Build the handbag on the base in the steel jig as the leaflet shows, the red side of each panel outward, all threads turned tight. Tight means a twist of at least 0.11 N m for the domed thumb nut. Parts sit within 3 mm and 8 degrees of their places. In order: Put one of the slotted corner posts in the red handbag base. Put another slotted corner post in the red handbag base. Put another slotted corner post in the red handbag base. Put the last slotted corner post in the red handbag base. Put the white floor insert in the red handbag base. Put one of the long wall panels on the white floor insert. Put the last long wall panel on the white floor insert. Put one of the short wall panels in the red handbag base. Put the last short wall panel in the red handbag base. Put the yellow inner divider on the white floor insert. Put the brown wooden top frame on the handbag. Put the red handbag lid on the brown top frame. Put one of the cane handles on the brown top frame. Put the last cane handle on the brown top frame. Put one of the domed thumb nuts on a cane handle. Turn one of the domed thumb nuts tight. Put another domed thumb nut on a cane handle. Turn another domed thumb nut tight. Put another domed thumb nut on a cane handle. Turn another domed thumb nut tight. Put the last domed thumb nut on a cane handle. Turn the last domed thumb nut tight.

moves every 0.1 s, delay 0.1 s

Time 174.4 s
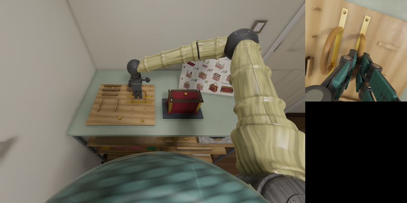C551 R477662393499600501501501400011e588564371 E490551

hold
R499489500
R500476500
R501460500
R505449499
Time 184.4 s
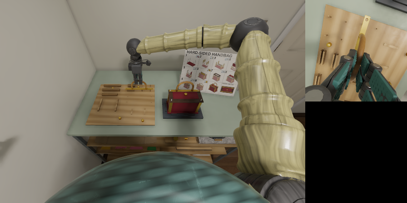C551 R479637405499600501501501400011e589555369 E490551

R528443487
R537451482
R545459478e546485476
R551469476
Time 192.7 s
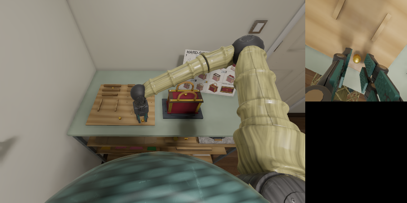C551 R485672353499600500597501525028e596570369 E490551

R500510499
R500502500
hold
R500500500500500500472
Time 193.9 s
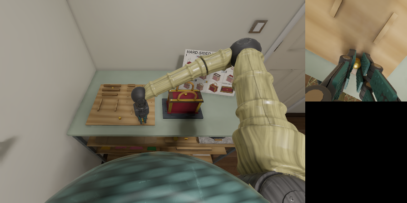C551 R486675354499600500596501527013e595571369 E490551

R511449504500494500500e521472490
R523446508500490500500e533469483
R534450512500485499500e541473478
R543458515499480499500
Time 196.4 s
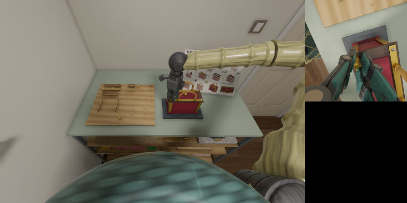C551 R530640370500600500554500584013e643556340 E490551

R500503500
R500503499
R500502499
R500502500
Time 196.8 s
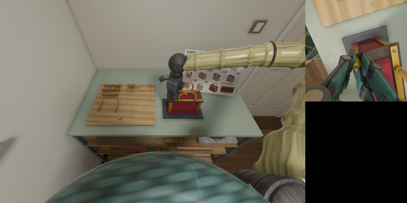C551 R530641370500600500554500584013e643557340 E490551

hold
hold
R500502500500522500500e500502500
R500502500500543500500
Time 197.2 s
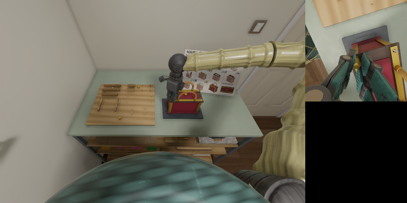C551 R530641370500600500554500584013e643557340 E490551

R500502500500549500500
R499502500500549500500e501502500
R499502500500550500500
R500502500500551500500
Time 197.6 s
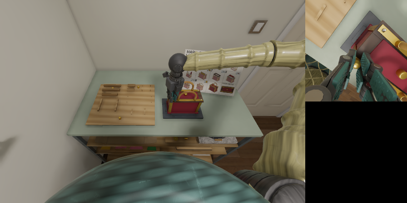C551 R530641370500600500595500531013e643556340 E490551

R500502500500550500500
R500502500501550500500e500502500
R500502500501550500500
R500502500500550500500
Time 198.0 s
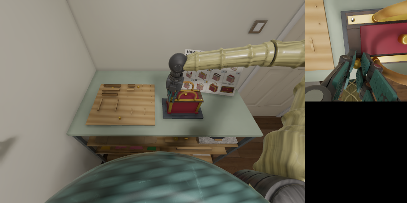C551 R530641370499600500590501457013e643556340 E490551

R499502500500551500500e499500501
R500502500500551500500
R500502500500550500500
R500502500500550500500e500501500
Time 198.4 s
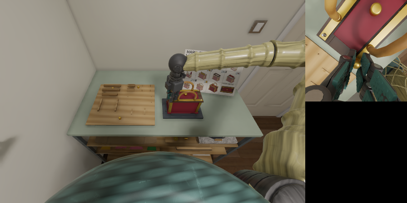C551 R530641370499600500535501406013e643556340 E490551

R500502500500550500500
R500502500500550500500
R500502500500550500500e498500501
R500502500500551500500
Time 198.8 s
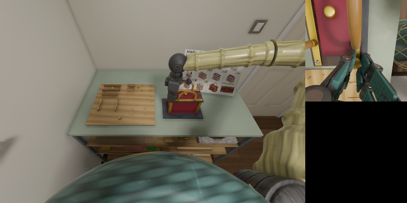C551 R530641370499600500462500408013e643555340 E490551

R500502500500551500500
R500502500500550500500e498502501
R500502500500550500500
R500502500500550500500
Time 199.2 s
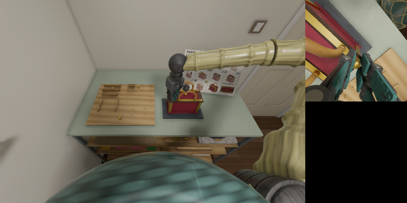C551 R530641370500600500409500459013e643555340 E490551

R500502500500550499500e497500502
R500502500500550499500
R500502500500550500500
R500502500500551500500e500500500
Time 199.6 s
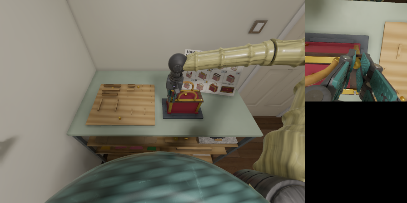C551 R530641370500600500406500533013e642554340 E490551

R500502500500551499500
R500502500500550500500
R500502500500550500500e500501500
R500502500500545499510
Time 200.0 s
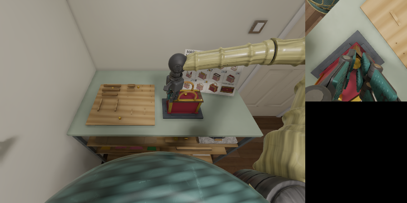C551 R530641370499600500454500589013e642553340 E490551

R500502500500527500505
R499502500500509500500
R499500499
hold
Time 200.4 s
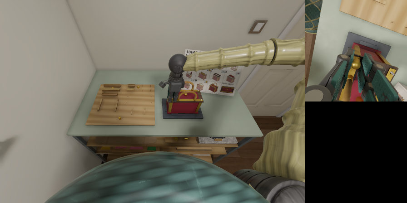C551 R530642370500600500496500600018e642553340 E490551

hold
R500499500500501500500
R498494500
R497489500500498500500
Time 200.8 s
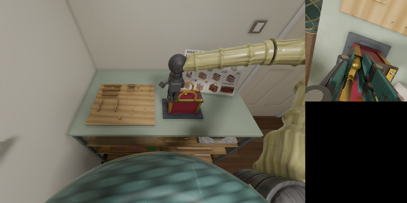C551 R530642370500600500496500600018e642553340 E490551

R497492500500480500500
R499497500500460500500e500502500
R500500500500451500500
R500500500500449500500
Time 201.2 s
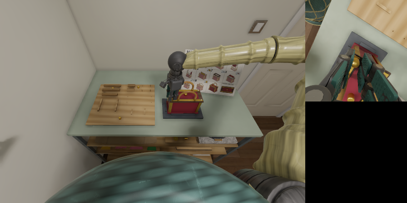C551 R529639370500600500466500594018e642552340 E490551

R499500500500449500500e502502500
R499500500500449500500
R500500500500449500500e501504500
R499500500500450500500
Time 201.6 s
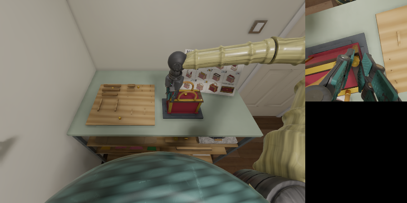C551 R529639370500600500410500543018e642553340 E490551

R499500500500450500500
R499500500500449500500e501503500
R499500500500449500500
R500500500500449501500
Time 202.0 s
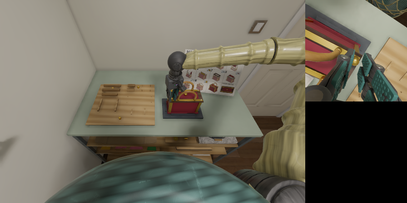C551 R529639370500600500405500468018e642554341 E490551

R499500501500449501500e502503499
R499500500500449500500
R499500500500449500500
R499500500500450500500e501505500
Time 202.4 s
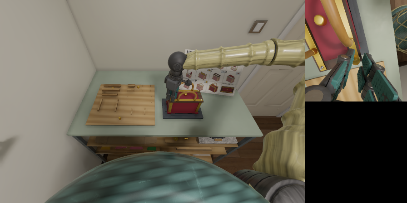C551 R529639370500600500455500411018e642555340 E490551

R500499500500450500500
R500500500500449500500
R500500500500449500500
R499500499500449500500e500502500
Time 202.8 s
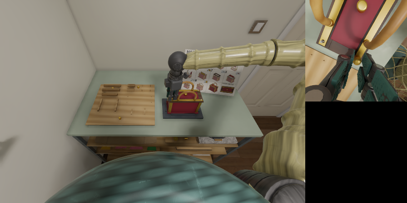C551 R529639370499600501531501405018e643556340 E490551

R499500500500449500500
R500500500500450500500e501504500
R500500501500450500500
R499500500500449500500
